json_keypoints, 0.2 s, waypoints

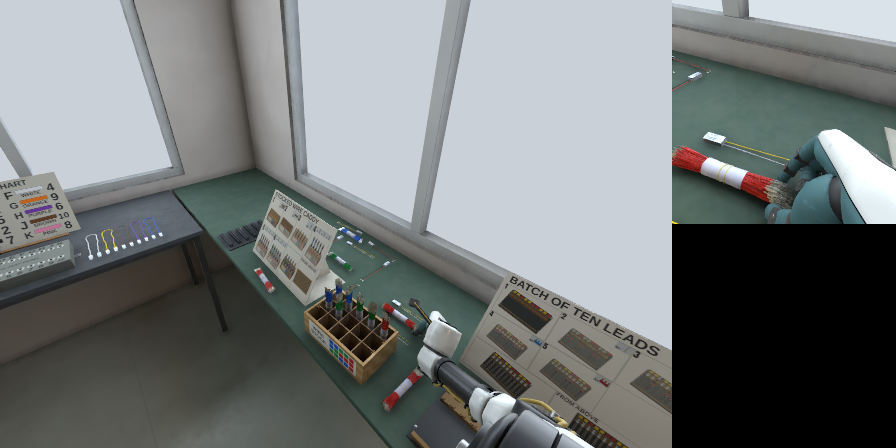R 357 -661 797, 50 3 -87, 5 -100 0, 12, tips 15 27 124, 16 66 126, 6 43 74, -10 41 66, -22 39 60. Base. Head -40 32. Camera 59 -64 1574, 65 -55 -53, -64 -76 0
{"arm": {"points": [296.9, -664.1, 900.8, 355.9, -644.8, 796.8, 357.5, -677.2, 796.8], "thumb": [15.4, 27.2, 124.4], "index": [15.6, 65.8, 126.0], "middle": [6.2, 43.4, 74.1], "ring": [-9.8, 40.6, 65.9], "little": [-21.5, 38.9, 59.5]}, "base": [0.0, 0.0, 0.000], "head": [-0.700, 0.551]}

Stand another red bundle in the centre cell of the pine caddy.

{"arm": {"points": [297.0, -664.1, 900.8, 356.0, -647.0, 796.8, 357.4, -675.0, 796.7], "thumb": [15.4, 28.2, 124.3], "index": [15.7, 61.8, 125.0], "middle": [6.1, 43.5, 73.7], "ring": [-9.8, 40.6, 65.7], "little": [-21.3, 38.9, 59.5]}, "base": [-0.1, -0.1, 0.000], "head": [-0.698, 0.551]}
